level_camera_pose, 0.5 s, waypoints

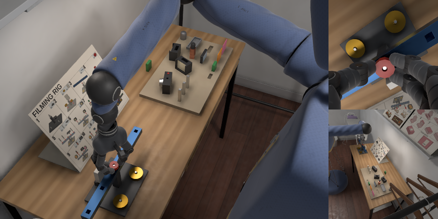R -166 1011 686, 1 100 0, -86 1 -51, 18, tips 0 -21 176, 15 19 177, -15 20 178. Base. Camera 1156, 0 73 68, 100 0 0
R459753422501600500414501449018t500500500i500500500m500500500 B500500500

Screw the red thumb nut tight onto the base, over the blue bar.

R459753421500600500400500496003t500519492i500487494m500486495
